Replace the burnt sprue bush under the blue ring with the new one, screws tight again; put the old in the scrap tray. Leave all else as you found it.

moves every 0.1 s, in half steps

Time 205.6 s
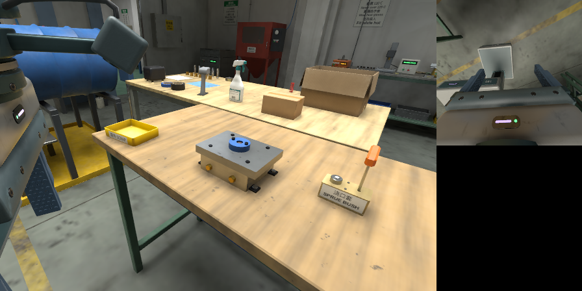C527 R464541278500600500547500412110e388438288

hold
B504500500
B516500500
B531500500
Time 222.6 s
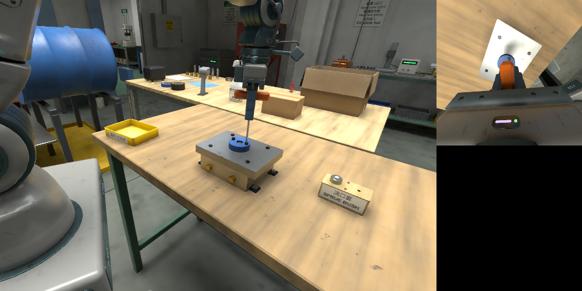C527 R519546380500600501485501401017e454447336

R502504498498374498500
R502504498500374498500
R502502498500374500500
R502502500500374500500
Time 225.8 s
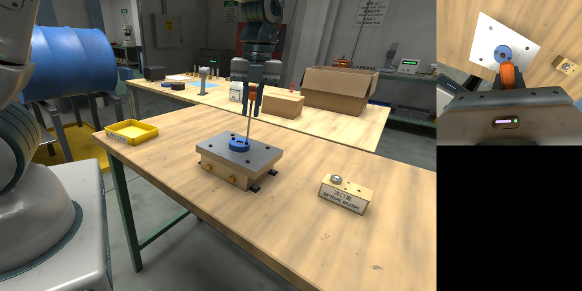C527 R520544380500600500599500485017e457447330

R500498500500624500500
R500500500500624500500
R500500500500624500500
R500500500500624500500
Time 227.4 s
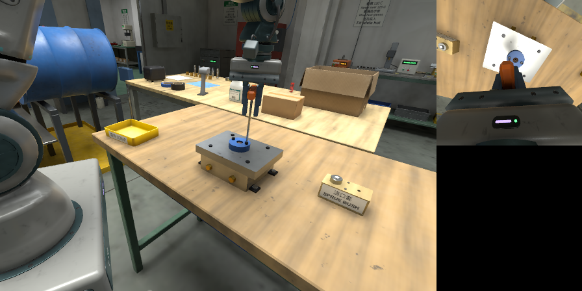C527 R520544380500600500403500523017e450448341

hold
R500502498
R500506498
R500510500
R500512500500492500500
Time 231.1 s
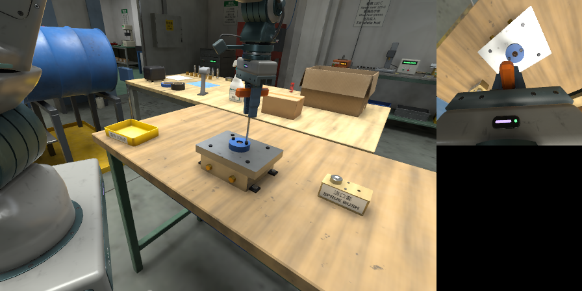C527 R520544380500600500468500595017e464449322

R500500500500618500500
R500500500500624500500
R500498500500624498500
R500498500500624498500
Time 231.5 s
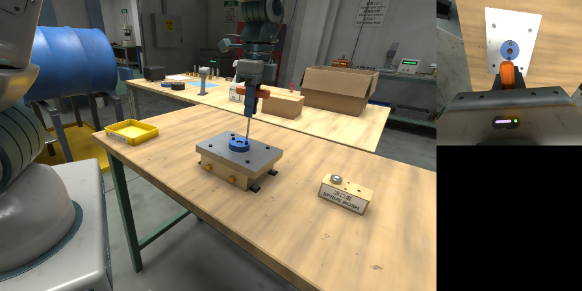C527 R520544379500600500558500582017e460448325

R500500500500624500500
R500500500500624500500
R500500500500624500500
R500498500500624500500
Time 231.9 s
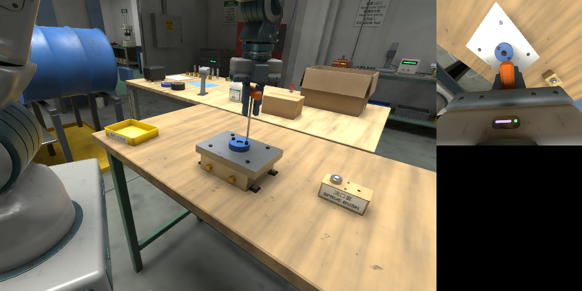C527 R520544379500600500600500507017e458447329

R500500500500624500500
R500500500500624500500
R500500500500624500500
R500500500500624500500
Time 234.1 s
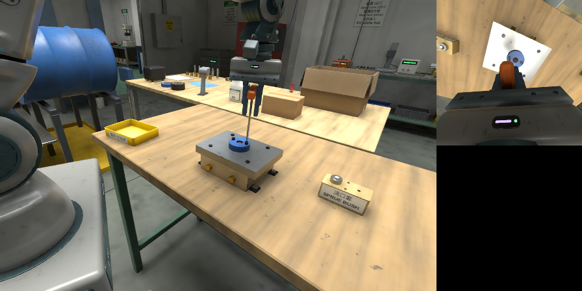C527 R520544380500600500403500523017e450448341

R498510498498502500500
R500512498498494500500
R500510500500450500500
R500504500500406500500
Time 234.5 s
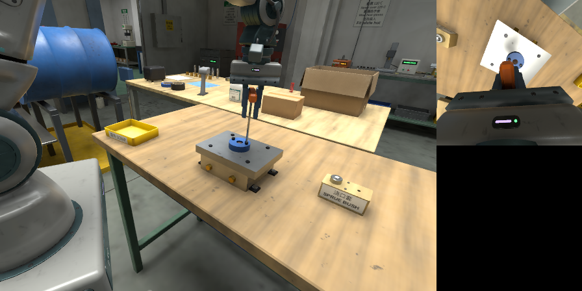C527 R519545380500600500401500510017e451448341

R500502498500380500500
R500502498500376500500
R500502498500374500500
R500502498500374500500
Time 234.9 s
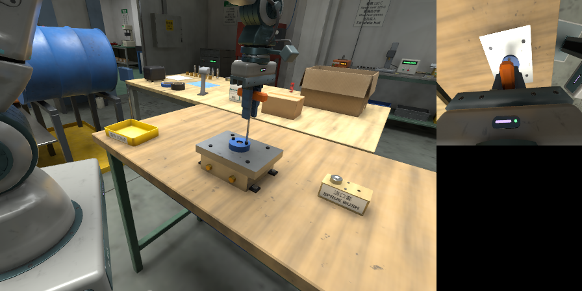C527 R519545380501600500436500423017e452447337

R500502498500374502500
R500502498500376502500
R500502500498376500500
R500502500498374500500
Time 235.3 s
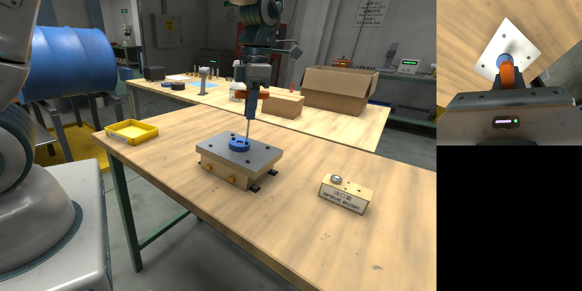C527 R519545379500600500507500400017e455447334

R500502500500374500500
R502502498500374502500
R502502498500376500500
R500502500500376500500
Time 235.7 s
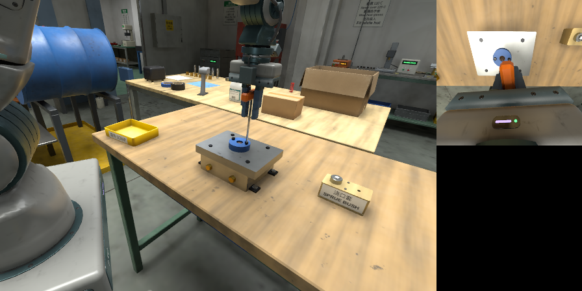C527 R519545379500600500588500452017e457447331

R500502500500376500500
R500502500500374500500
R500502500500374500500
R500502500500376500500
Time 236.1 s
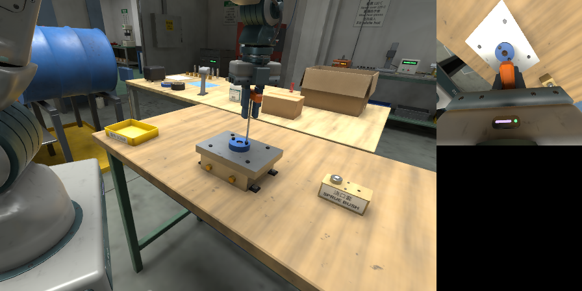C527 R519545379500600500592500539017e459448328

R500502500500376502500
R500502500500376502500
R500502500500376500500
R500502500500376500500
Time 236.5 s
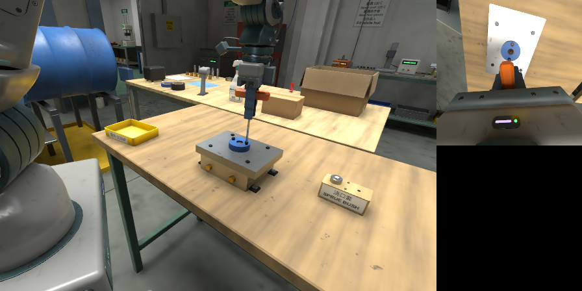C527 R520545379500600500539500592017e462448325

R500502500500374500500
R500502498500382502500
R500502498500424500500
hold
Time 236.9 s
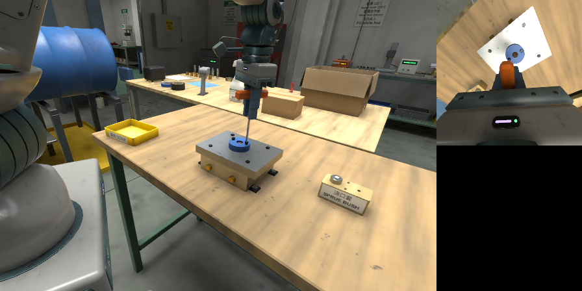C527 R520545379501600500463500593017e465449321

hold
hold
R500494500
R500488500498508500500
R500488500498548500500
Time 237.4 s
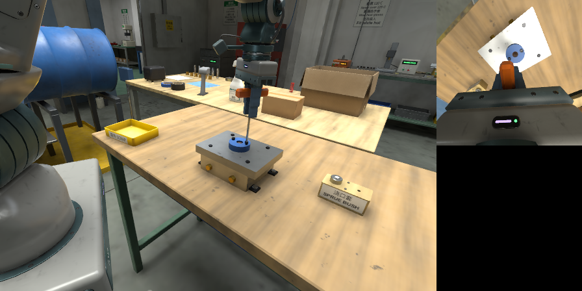C527 R520544379500600500468501595017e464449321

R500494500500594500500
R500498500500620500500
R500498500500624500500
R500498500500624498500
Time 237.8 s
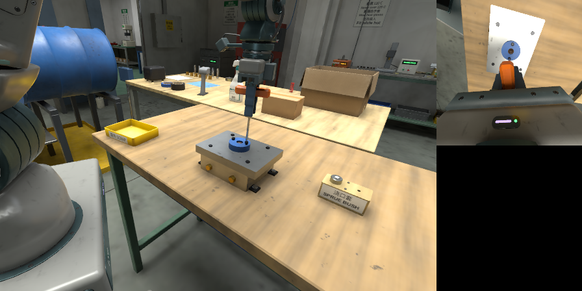C527 R520543379500600500549500587017e461448324

R500500500500624498500
R500500498500624500500
R500500498500624500500
R500500500500624500500
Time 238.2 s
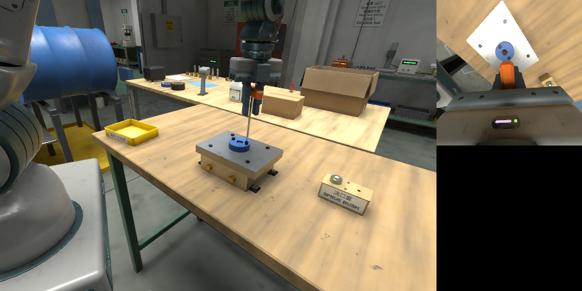C527 R520543379500600500598500518017e459447328

R498500500500624500500
R500500500500624500500
R500498500500624500500
R500500500500624500500
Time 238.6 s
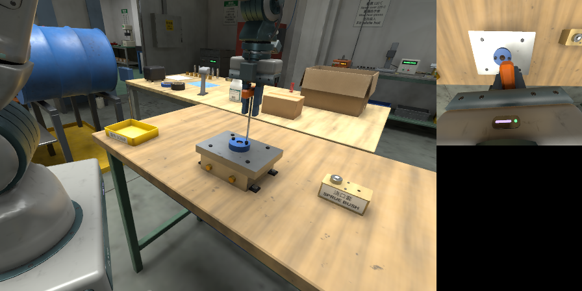C527 R519543379500600500583500444017e456447331

R500500500500624500500
R500500500500624500500
R500498500500624500500
R500500500500624500500
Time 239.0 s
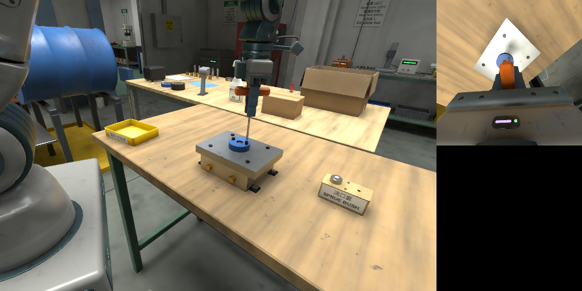C527 R519543379500600500498500400017e454447334

R500500500500624500500
R500500500500624500500
R500500500500624500500
R500500498500624500500
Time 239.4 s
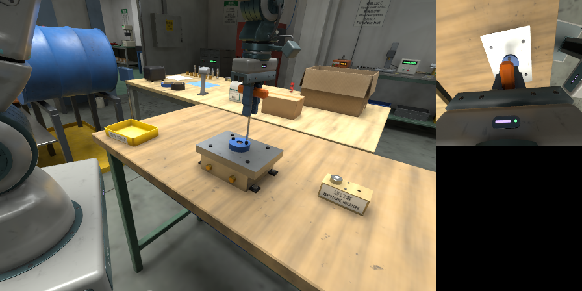C527 R519543379500600500421500439017e452447336

R500500500500624500500
R500500500498624500500
R500500500498616500500
R500498500500576500500
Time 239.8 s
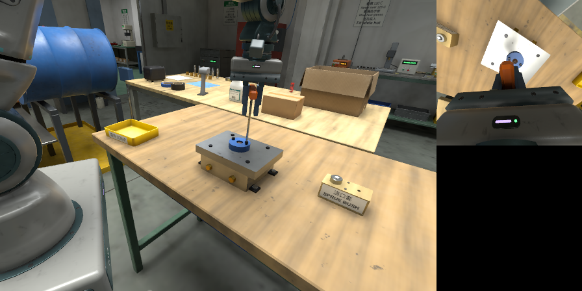C527 R519543380500600500401500517017e450447340

R500498500
hold
R500500500500500500500
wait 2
R500502498
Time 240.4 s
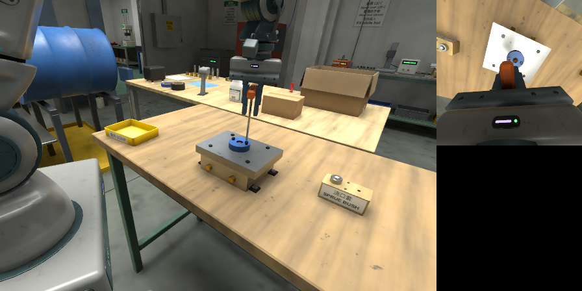C527 R519543380500600500403500523017e450447340

R500504500
R500510500
R500512500500492500500
R500510500500452500500
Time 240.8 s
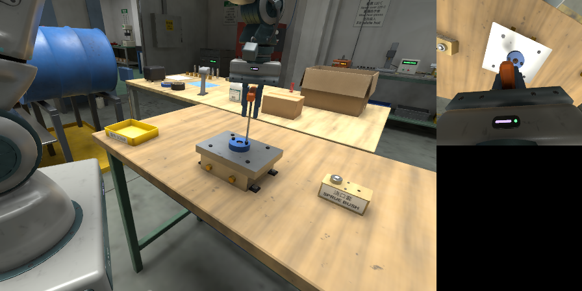C527 R519545380500600500402500521017e450448340

R500502498500406500500
R500502498500380500500
R500502498500376500500
R500502498498376500500
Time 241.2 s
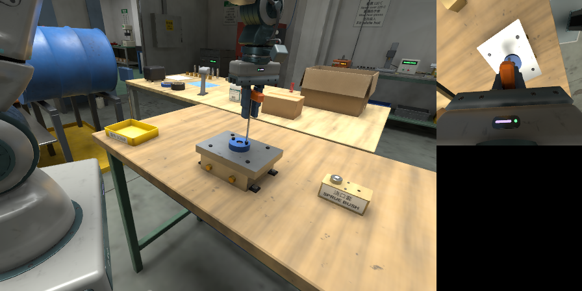C527 R519545379500600500414500449017e452447338

R500502498498374500500
R500502498498374500500
R500502498500374502500
R500502498500374502500
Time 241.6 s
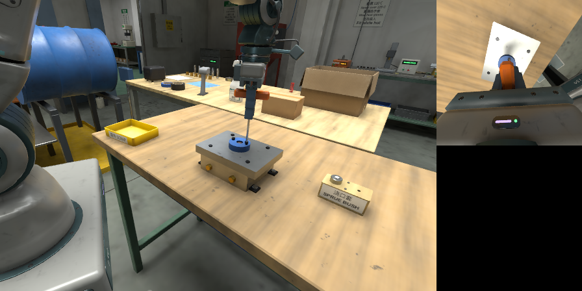C527 R519545379501600500475500403017e454447334

R500502498498374500500
R500502498498376500500
R500502498498376500500
R502502498498376502500
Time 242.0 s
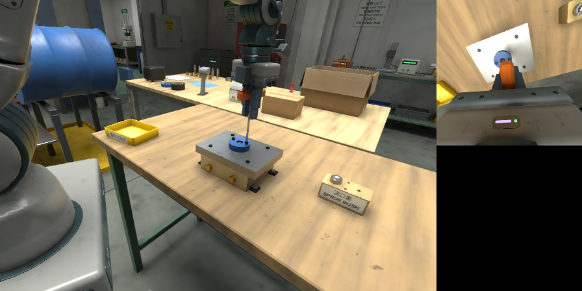C527 R519545379501600500568500426017e456447332

R500502498498376500500
R500502498500376500500
R500502498500376500500
R500502498498376502500
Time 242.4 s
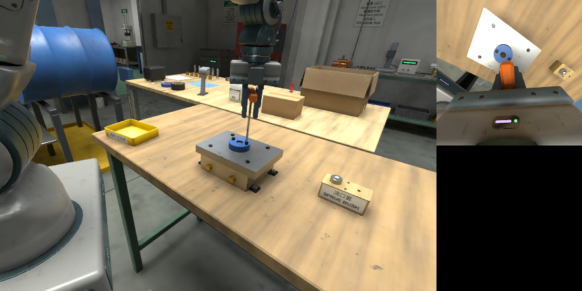C527 R519545379501600501600499506017e458447328

R500502500498376500500
R500502500498376500500
R500502498500374500500
R500502498500374502500
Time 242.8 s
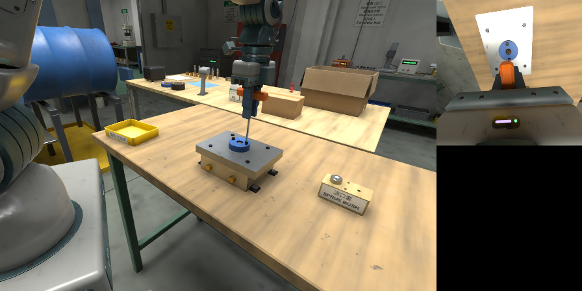C527 R519545379501600500567500574017e461448325

R500502498500376502500
R500502500498376500500
R500502500498384500500
R500502500500424500500
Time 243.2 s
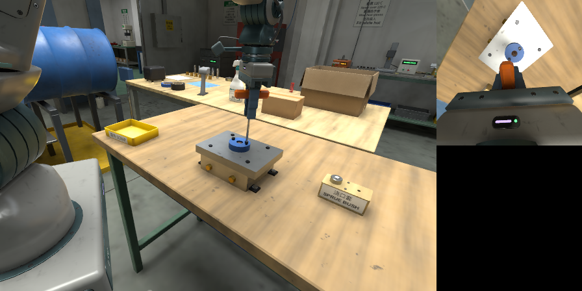C527 R519545379501600500475500597017e464449322

R500502498500470502500
hold
hold
R498494500
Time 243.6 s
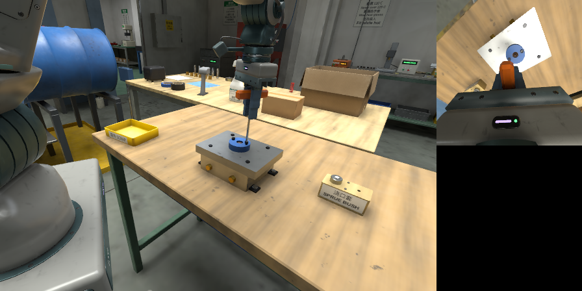C527 R520545379500600500462500593017e465449321

R498488500498510500500
R496486502498550500500
R494492505500594500500
R494496505500618498500
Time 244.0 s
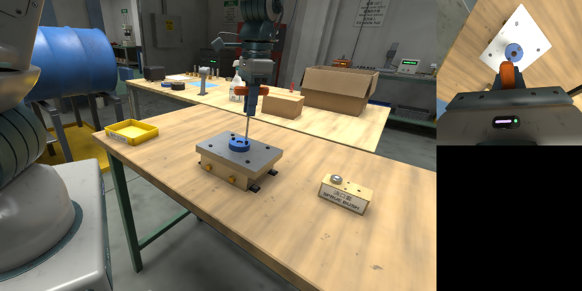C527 R519543380500600500495500600017e463448322

R494496505500622498500
R493498505500622500500
R493498505500622500500
R494500505500622500500
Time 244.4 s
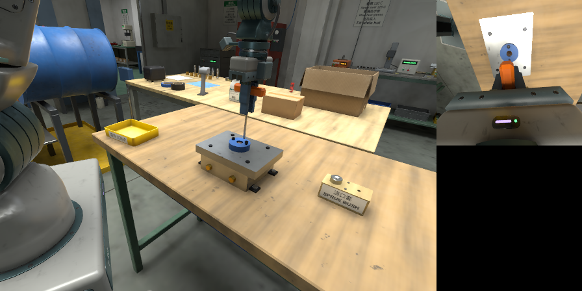C527 R518543381500600500566500575017e459447326

R493498507500622498500
R493500507500624500500
R493500507500624500500
R494502505500622500500
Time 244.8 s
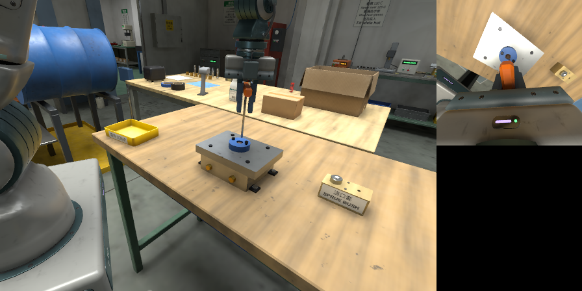C527 R516543382500600500599500487017e456447329

R493500505500622500500
R493500505500624500500
R495500507500624500500
R495500507500622500500
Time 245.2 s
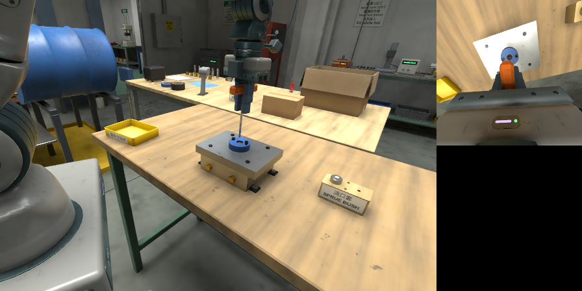C527 R515543383500600500553500415017e453446332

R495500507500622500500
R493502505500624498500
R493502505500624498500
R493502507500622500500
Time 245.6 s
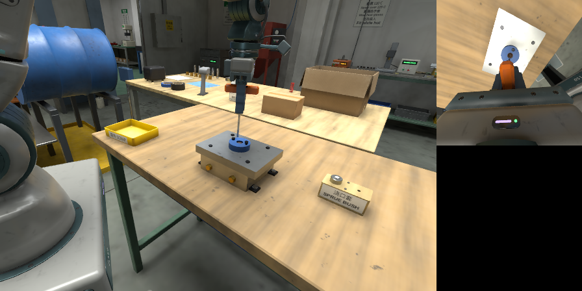C527 R513543385501600500469500405017e451446335

R493502505500622500500
R494502505500622500500
R493502505500624500500
R493502505500624500500
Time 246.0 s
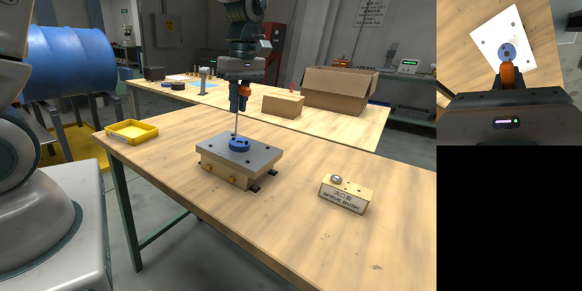C527 R512544386500600500412500453017e448446338

R494504505500614500500
R496502504500574498500
R498500502500530500500
hold
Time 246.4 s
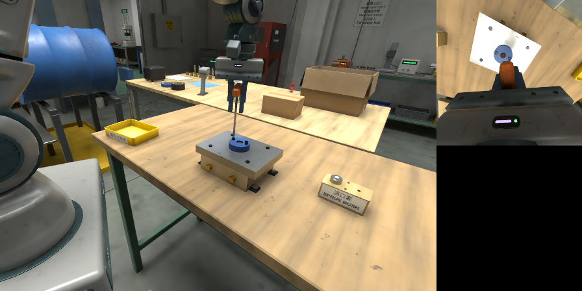C527 R511544387500600500402500517017e447446340

R500500498500500500500
hold
R500500500
hold
R500502500
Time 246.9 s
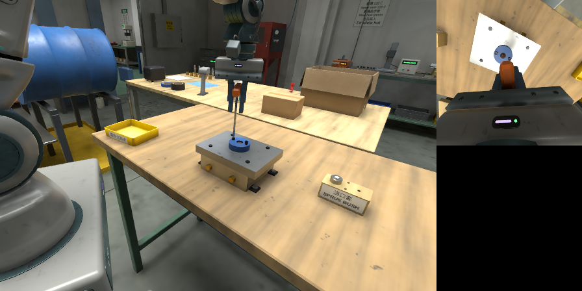C527 R511544387500600500402500518017e447446340

R500504500
R500510500
R500512500500492500500
R500510500500452500500
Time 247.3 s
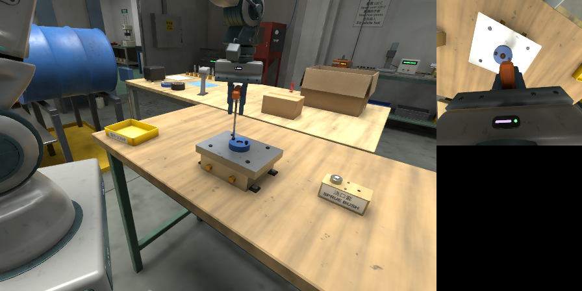C527 R511546387500600500401500516017e447447341

R500504500500406500500
R500504498500380502500
R500504498500374502500
R500504498500374500500
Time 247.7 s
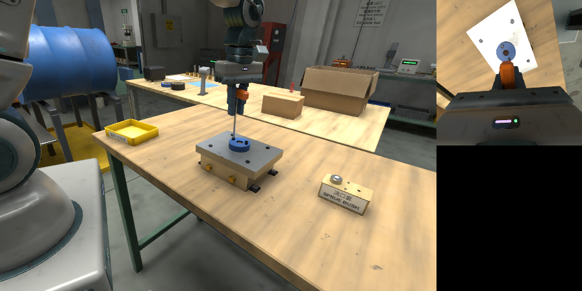C527 R511546387500600500417500444017e449447338

R500504498498374500500
R500504498498376500500
R500504498498376502500
R500504498500374500500
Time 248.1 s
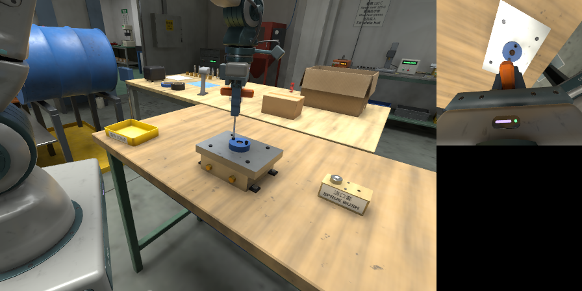C527 R511546387500600500480500402017e451446336

R500504498500374500500
R500504498498374500500
R502504498498374500500
R502504498498374500500
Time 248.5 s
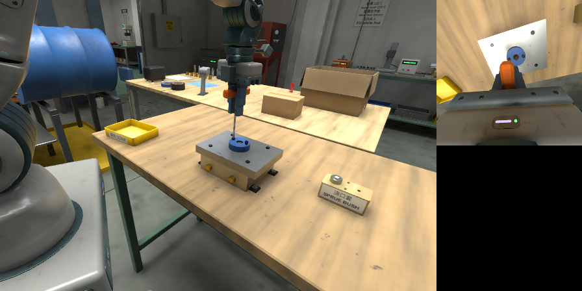C527 R511546387501600500572500430017e454447333

R502504498498374500500e520504482
R502504498498374500500
R502504498500376502500
R500504498500376500500
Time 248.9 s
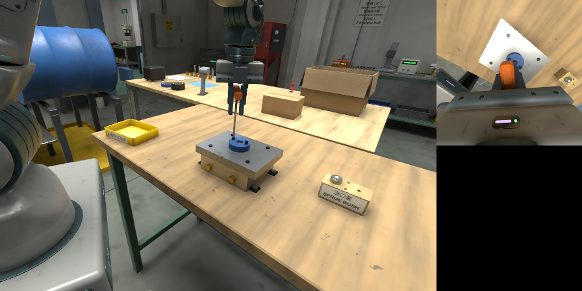C527 R511546386500600501599500511017e457447329

R500504500498374500500
R500504500498374500500
R500504498498374500500
R500504498500374500500
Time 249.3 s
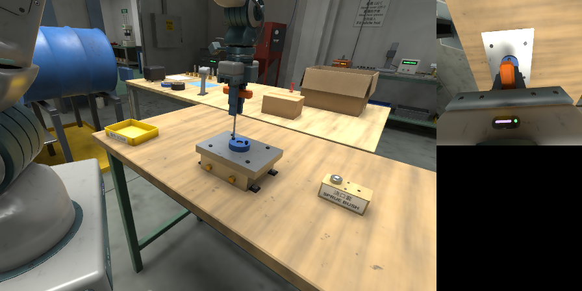C527 R511546387500600500554500584017e460448326

R500504498500374502500
R502504498500374502500
R500504498500382500500
R500504498500424500500
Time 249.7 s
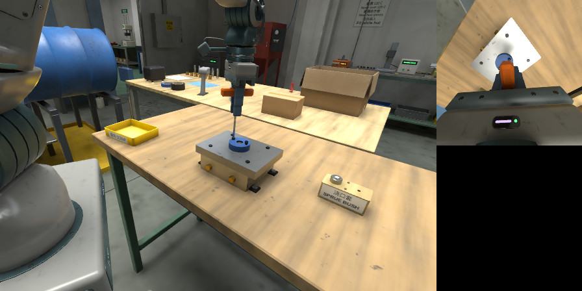C527 R511546387500600500471500596017e464449322

R500504498498470500500
hold
hold
R500496498
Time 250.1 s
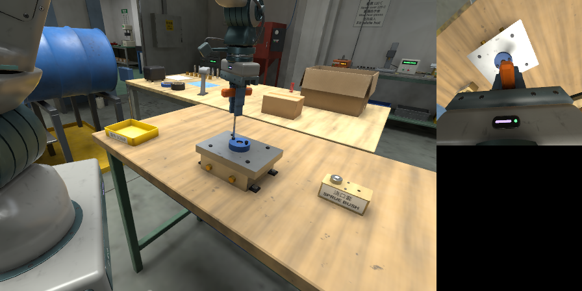C527 R511546387501600500458500591017e464449322

R500488498500508500500
R500488500500548500500
R500494500500594500500
R502498500498618500500
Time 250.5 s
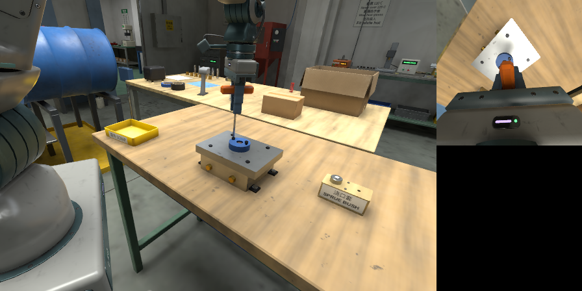C527 R511544386500600500479500598017e462448323

R500498500498624500500
R500498500500624500500
R500500500500624498500
R500500498500624498500
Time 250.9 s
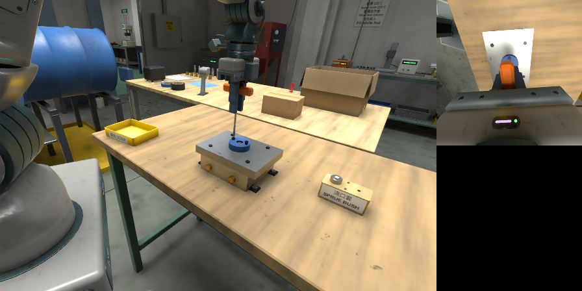C527 R511544386500600500571500571017e459447327

R500500500500624500500
R500500500500624500500
R500500500500624500500
R500500500500624500500
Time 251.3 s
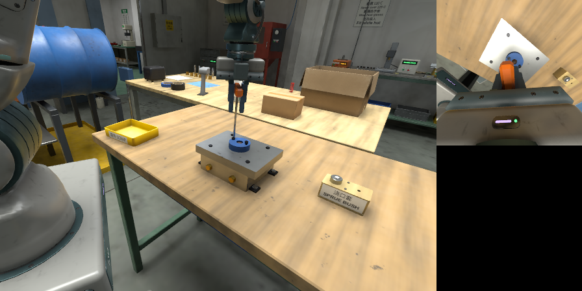C527 R511544386500600500600500490017e456447330

R500500500500624500500
R500500500500624500500
R500498500500624500500
R500498498500624500500
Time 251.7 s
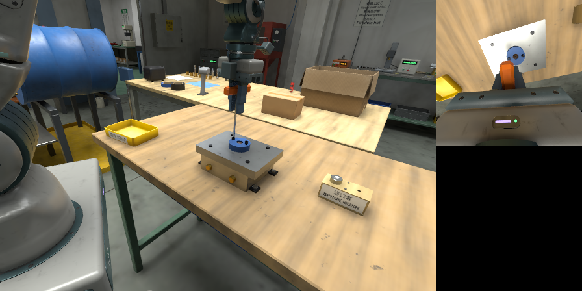C527 R511544386500600500555500417017e453446333

R500500500500624500500
R500500500500624500500
R500500500500624500500
R500498500500624500500
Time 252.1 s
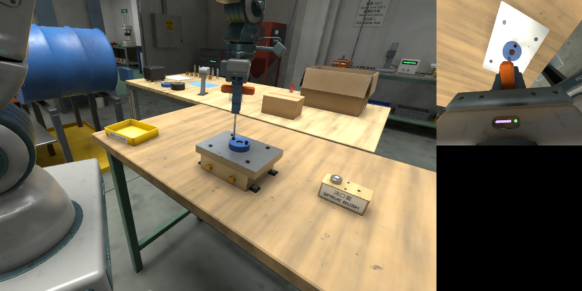C527 R511544386500600500470500405017e451446335

R500500500500624500500
R500500500498624500500
R500500500498624500500
R500500500500624498500
